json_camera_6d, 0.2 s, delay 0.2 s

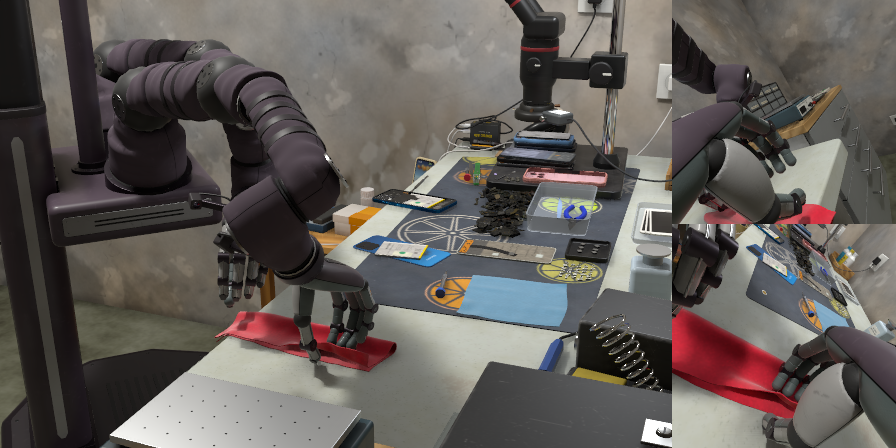R -14 161 1156, 5 92 39, 63 -33 70, 27, tips 15 21 139, 21 63 140, 4 63 140, -12 64 136, -27 66 120. L -151 98 1230, -7 94 -33, -9 32 94, 26, tips 15 -22 140, 21 -63 141, 4 -63 141, -13 -63 136, -27 -66 121. Camera 564, -3 -94 -34
{"right": {"position": [-0.014, 0.161, 1.156], "rotation": [-0.772, -0.212, 0.600, 0.634, -0.327, 0.701], "gripper": 0.027, "thumb": [0.015, 0.021, 0.139], "index": [0.021, 0.063, 0.140], "middle": [0.004, 0.063, 0.140], "ring": [-0.012, 0.064, 0.136], "little": [-0.027, 0.066, 0.120]}, "left": {"position": [-0.151, 0.098, 1.230], "rotation": [-0.994, -0.095, -0.060, -0.087, 0.319, 0.944], "gripper": 0.026, "thumb": [0.015, -0.022, 0.140], "index": [0.021, -0.063, 0.141], "middle": [0.004, -0.063, 0.141], "ring": [-0.013, -0.063, 0.136], "little": [-0.027, -0.066, 0.121]}}

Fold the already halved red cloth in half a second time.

{"right": {"position": [-0.026, 0.145, 1.134], "rotation": [-0.663, -0.242, 0.708, 0.747, -0.281, 0.603], "gripper": 0.027, "thumb": [0.015, 0.021, 0.139], "index": [0.021, 0.063, 0.140], "middle": [0.004, 0.063, 0.140], "ring": [-0.012, 0.063, 0.136], "little": [-0.027, 0.066, 0.120]}, "left": {"position": [-0.151, 0.098, 1.230], "rotation": [-0.994, -0.095, -0.060, -0.087, 0.319, 0.944], "gripper": 0.026, "thumb": [0.015, -0.022, 0.140], "index": [0.021, -0.063, 0.141], "middle": [0.004, -0.063, 0.141], "ring": [-0.013, -0.063, 0.136], "little": [-0.027, -0.066, 0.121]}}
